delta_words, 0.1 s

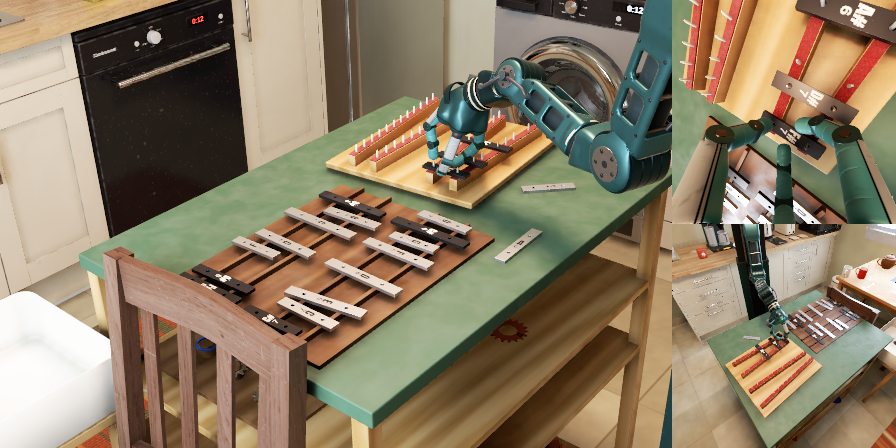R 163 737 1554, -27 93 26, 68 37 -64, 32, tips 0 -25 152, 21 12 152, -21 12 153. Base. Camera 802, -2 48 87, 100 5 0

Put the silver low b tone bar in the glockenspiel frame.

R up 1 tipaway 0 open 1t500501500i500500500m500500500 B500500500
